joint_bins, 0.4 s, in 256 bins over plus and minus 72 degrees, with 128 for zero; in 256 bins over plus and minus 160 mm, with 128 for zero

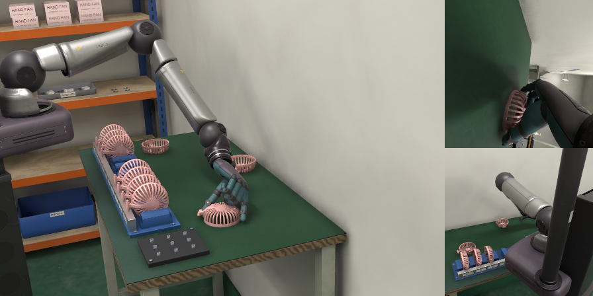R joints 11 81 -39 82 -38 32 68, 350 -453 795, -70 -25 -67, 32 -95 1, 71, tips 15 -12 123, 15 105 124, 6 43 74, -10 40 66, -21 39 59. Torso joints 734. Base. Camera -436 -1461 1408, 58 74 -32, 77 -63 -5

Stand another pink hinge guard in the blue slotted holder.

128 128 128 128 128 128 128 128 128 135 128 128 124 129 128 128 128 128 128 128 128 128 128 128 128 128 128
